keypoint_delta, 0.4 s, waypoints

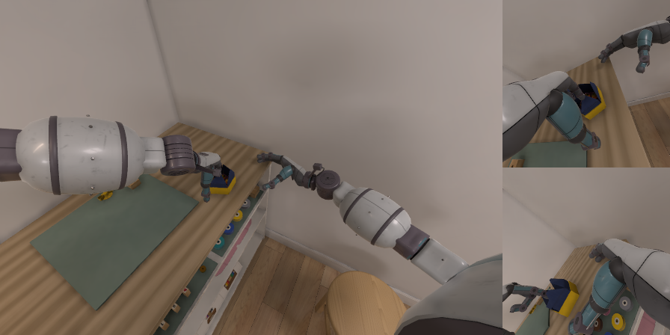R 41 589 587, -98 19 -10, -9 6 99, 119, tips 21 -27 144, 30 142 145, 6 143 146. L -136 555 492, 0 100 -1, -21 -1 -98, 67, tips 22 2 153, 21 -116 155, 8 -54 93. Base. Head -24 44. Camera 1464, 0 70 72, 100 0 0

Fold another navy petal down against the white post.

R500501499500499500500500500t500500500i500501500m500500500 L491461547512500494487499506t500500500i500499500m500500500 B500500500 E500500
